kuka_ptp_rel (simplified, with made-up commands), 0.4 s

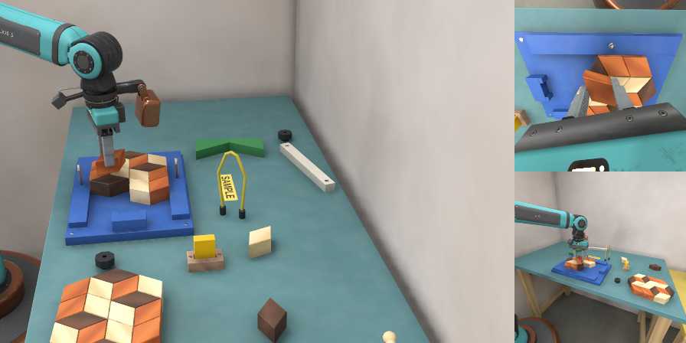R joints 46 -12 113 1 79 -45, 386 -339 107, 0 1 -100, 3 100 1, 40. Base. Camera 111 -1746 757, 37 82 -44, 91 -41 0

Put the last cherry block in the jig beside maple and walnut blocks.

PTP_REL {A1 2.63, A2 2.24, A3 -1.73, A4 0.15, A5 -0.66, A6 -10.53}
GRIP(29.6)
